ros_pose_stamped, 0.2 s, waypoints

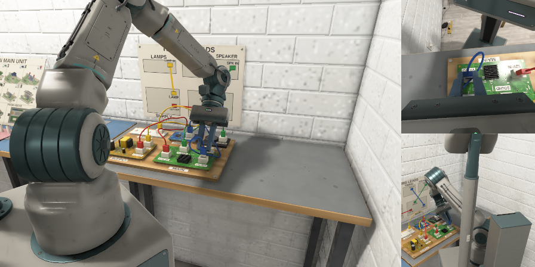R 433 97 867, -54 -34 -77, -53 85 0, 18. Base. Camera -9 -413 1204, 59 70 -40, 76 -65 -1
pose: {position: {x: 0.4330, y: 0.0975, z: 0.8675}, orientation: {x: 0.261, y: -0.905, z: 0.094, w: 0.323}}
gripper: {position: 0.0179}
base: {forward: 0.0000, left: 0.0000, turn_left: 0.000}

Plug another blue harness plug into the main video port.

pose: {position: {x: 0.4331, y: 0.0977, z: 0.8619}, orientation: {x: 0.261, y: -0.905, z: 0.094, w: 0.323}}
gripper: {position: 0.0000}
